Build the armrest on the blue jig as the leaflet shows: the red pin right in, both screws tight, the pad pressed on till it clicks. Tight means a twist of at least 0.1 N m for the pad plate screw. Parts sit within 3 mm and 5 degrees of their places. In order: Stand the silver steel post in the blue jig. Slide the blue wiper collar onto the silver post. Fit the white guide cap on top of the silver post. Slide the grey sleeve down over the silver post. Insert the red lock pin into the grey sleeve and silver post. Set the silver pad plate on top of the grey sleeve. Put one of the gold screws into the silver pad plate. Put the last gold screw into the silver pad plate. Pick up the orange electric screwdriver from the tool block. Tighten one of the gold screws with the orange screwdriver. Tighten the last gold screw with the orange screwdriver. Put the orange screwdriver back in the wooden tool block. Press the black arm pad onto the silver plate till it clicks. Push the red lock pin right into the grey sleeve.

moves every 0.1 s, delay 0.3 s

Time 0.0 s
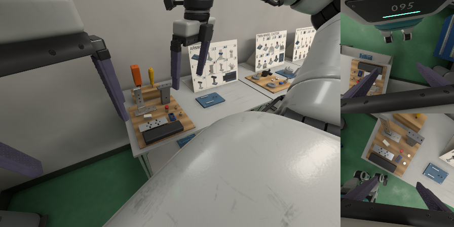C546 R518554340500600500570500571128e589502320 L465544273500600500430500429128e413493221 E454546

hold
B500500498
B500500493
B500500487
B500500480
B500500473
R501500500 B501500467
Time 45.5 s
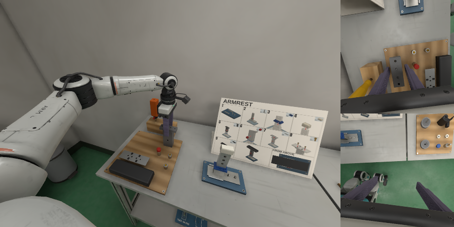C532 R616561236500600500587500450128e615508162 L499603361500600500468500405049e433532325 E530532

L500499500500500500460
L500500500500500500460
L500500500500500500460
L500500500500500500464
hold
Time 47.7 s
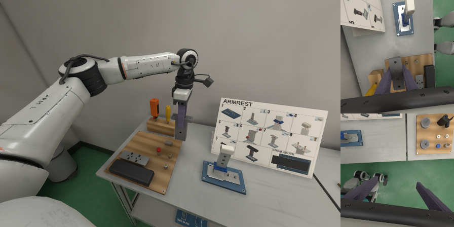C532 R616561236500600500587500450128e615508162 L516579347499600500468500405032e444521324 E530532

L535472473
L535472473
L535472473
L534474472
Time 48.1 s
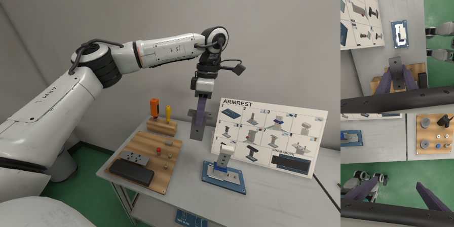C532 R616561236500600500587500450128e615508162 L532566335499600500468500405032e458513320 E530532

L533484474
L530497477
L519510485500501499500
L508517494
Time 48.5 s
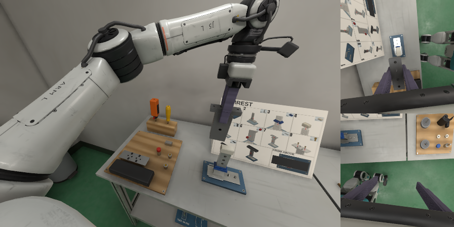C532 R616561236500600500587500450128e615508162 L547554323499600500468500405032e474507312 E530532

L501512500
L500504501
L500500500
hold
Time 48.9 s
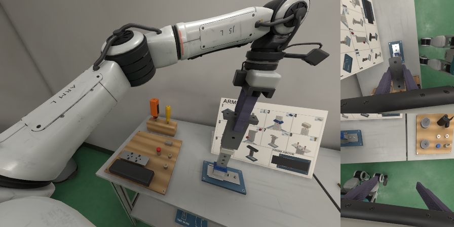C532 R616561236500600500587500450128e615508162 L554559317500600500467500406032e481508309 E530532

L500500500
L501504500501499500500
L501508500
L500509500
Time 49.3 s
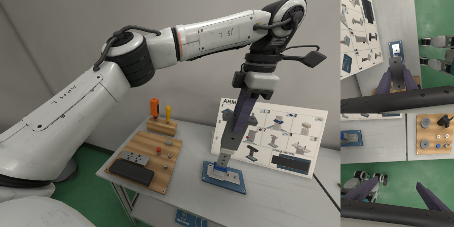C532 R616561236500600500587500450128e615508162 L554559317500600500467500406032e481509310 E530532

L500508500
L500510500
L500513500
L500516500
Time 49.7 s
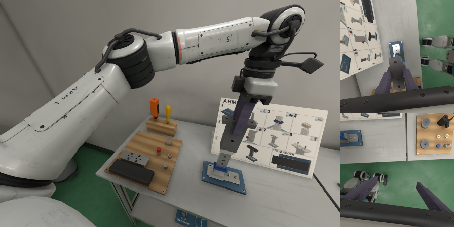C532 R616561236500600500587500450128e615508162 L554563317500600501468501405032e481510310 E530532

L500519500
L500526501
L500532501
L500534500
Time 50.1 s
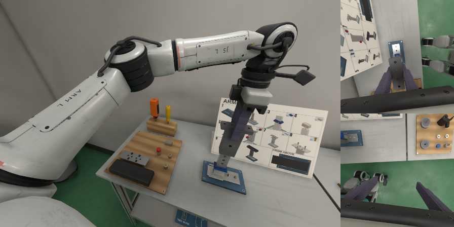C532 R616561236500600500587500450128e615508162 L554569317500600501468501405032e480513312 E530532

L500531500
L500522499
L500514500e500503501
L500510500
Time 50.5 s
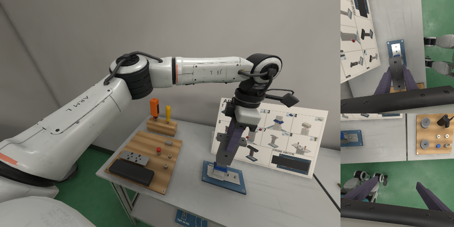C532 R616561236500600500587500450128e615508162 L554583317500600501468501405032e479519315 E530532

L500508500
hold
L499502500
hold
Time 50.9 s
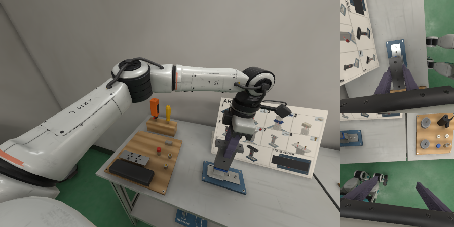C532 R616561236500600500587500450128e615508162 L554590317500600501468501405032e479521316 E530532

hold
L500500500
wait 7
L500500500500500500516
hold
hold
hold
hold
hold
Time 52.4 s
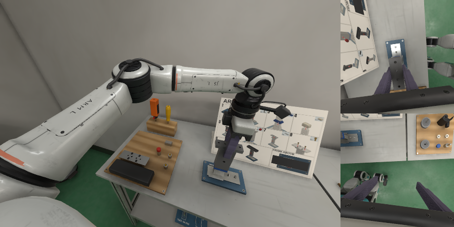C532 R616560236500600500587500450128e615508162 L554590317500600501468501405032e479522316 E530532

L500498500
L500489500
L500478500500500501492
L499465500500499502500
L496458501500498504500
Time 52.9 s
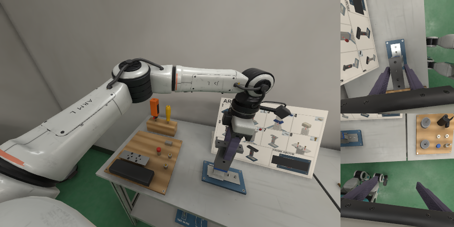C532 R616560236500600500587500450128e615508162 L554590317500600501468501405048e479521316 E530532

L487465506501496509500
L476479511502494514500
L466499517502493515500
L459515521502494514500e492499504
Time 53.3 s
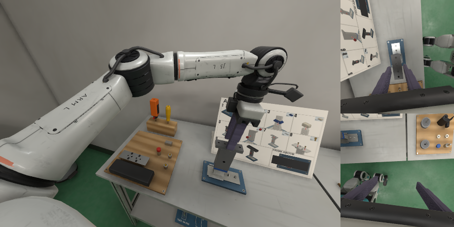C532 R616560236500600500587500450128e615508162 L554576318497600501469500405040e481515313 E530532

L457522523502494513500e489499506
L458522522502494513500e490499505
L458523521502495513500e492501505
L458523522502495513500e492507507
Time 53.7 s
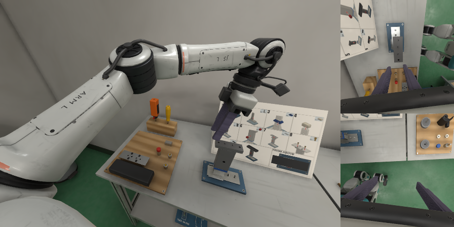C532 R616560236500600500587500450128e615508162 L540574325476597502478497402040e481513311 E530532

L458523522502494513500e493512508
L459524520502494513500e494514508
L460527517502494513500e496516508
L462530515502494513500
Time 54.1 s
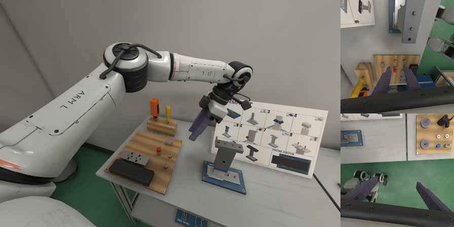C532 R616561236500600500587500450128e615508162 L521584335458591502488497401040e477514314 E530532

L466532510502495512500
L471531506502495511500
L478525503501496509500
L486518501501498506500
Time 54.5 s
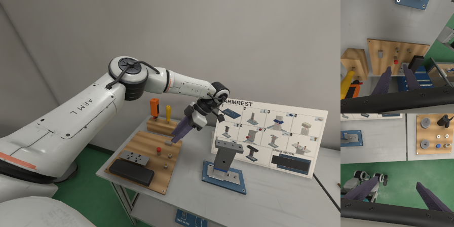C532 R616560236500600500587500450128e615508162 L503596343440580500498498400040e475522318 E530532

L494509499501499503500
hold
L501500500
hold
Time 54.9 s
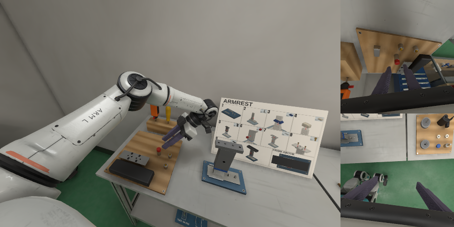C532 R616561236500600500587500450128e615508162 L493607344430571497504500400040e476530319 E530532

L499501500
L495506500499501500500
L490511500
L487514500
L487513500
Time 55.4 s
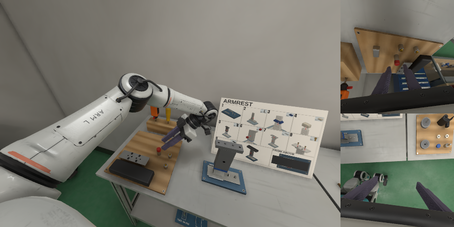C532 R616561236500600500587500450128e615508162 L492608344429571497504501400040e476530320 E530532

L488512499
L491510499
L495505500
hold
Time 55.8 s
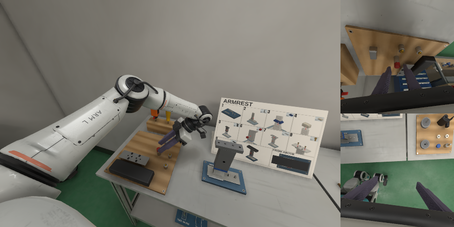C532 R616561236500600500587500450128e615508162 L487613344429571497503500400040e473532321 E530532

hold
L501500500500500500460
hold
hold
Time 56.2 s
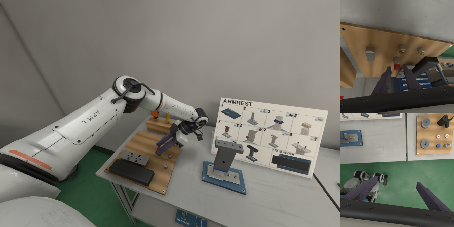C532 R616561236500600500587500450128e615508162 L485616344429571497503500400040e471533322 E530532

hold
hold
hold
hold
hold
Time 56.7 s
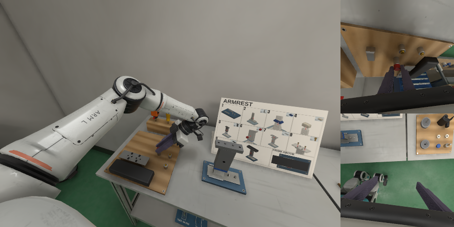C532 R616561236500600500587500450128e615508162 L485616344429571497503500400021e471533322 E530532

L500488500
L500477500501499499500
L501473500506496493500
L503475501512492488500
L505478501516489484500
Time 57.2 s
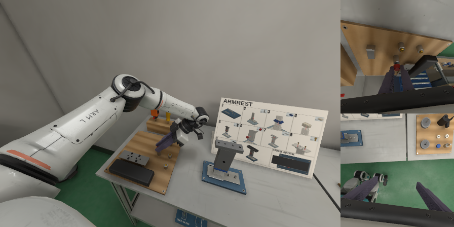C532 R616561236500600500587500450128e615508162 L485613344429571497504500400020e470532322 E530532

L507481500518488481500e462469496
L508483499518488481500
L508484499518487481500
L510485499518487480500
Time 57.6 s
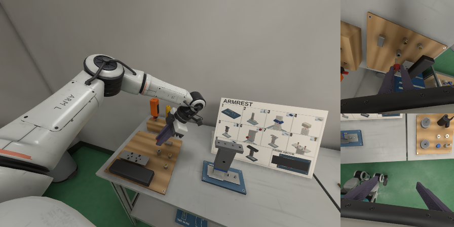C532 R616561236500600500587500450128e615508162 L487602344445583505518518403020e459520322 E530532

L511486498518488481500
L512488497518488481500
L513489496518487481500
L513490496518487481500
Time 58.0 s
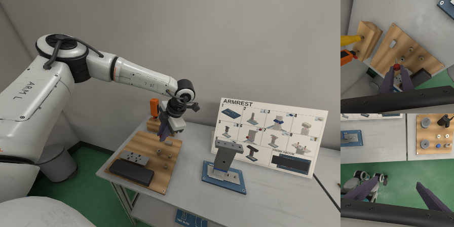C532 R616561236500600500587500450128e615508162 L491595344470593523544534417020e442509319 E530532

L514491495519488481500e492491493
L515493494519488481500e501491495
L515494493518487481500
L516495491518487481500
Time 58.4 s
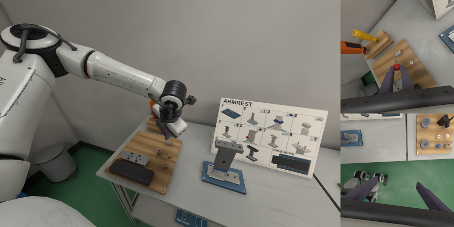C532 R616561236500600500587500450128e615508162 L497590342491589545569539438020e432506316 E530532

L519497488517489482500
L526502479511493489500
L533508471e559500498
L537511467e561502494
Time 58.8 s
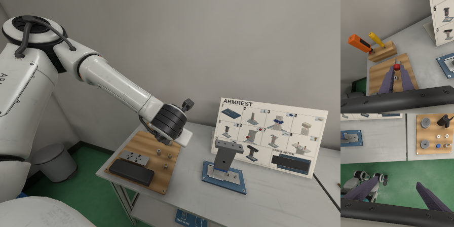C532 R616560236500600500587500450128e615508162 L504588338504573568588530463020e437503315 E530532

L537511465e557506491
L537511465e554510488
L537512466e550512485
L537512466e547513482
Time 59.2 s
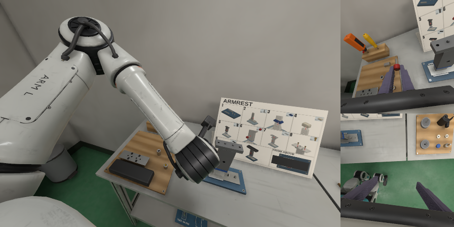C532 R616561236500600500587500450128e615508162 L518591325505568573591526469020e461503314 E530532

L536511467e544514479
L536511468e540514477
L534510473
L526507489
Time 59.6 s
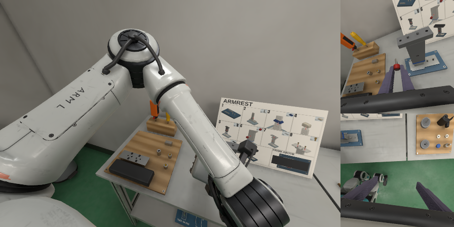C532 R616561236500600500587500450128e615508162 L535596310505568573591527469020e485509307 E530532

L517503506
L508502508
L502501503
hold
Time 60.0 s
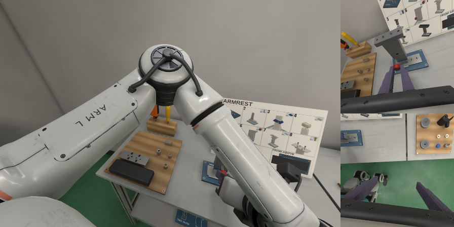C532 R616561236500600500587500450128e614508162 L547600302505568573591527469020e499514298 E530532

L500499501500500499500
hold
hold
L502500504501500500500
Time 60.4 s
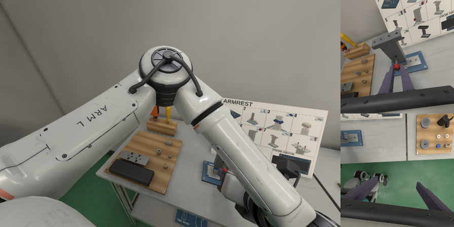C532 R616560236500600500587500450128e615508162 L549600303506569573591526468020e499515299 E530532

L504501508
L504501508
L503500508
L502500507
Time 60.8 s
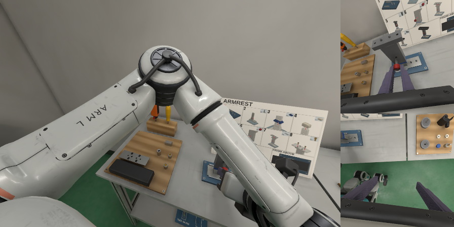C532 R616560236500600500587500450128e615508162 L549600304506568573591526469020e498515299 E530532

L502500507
L502500508
L502500508
L503500507
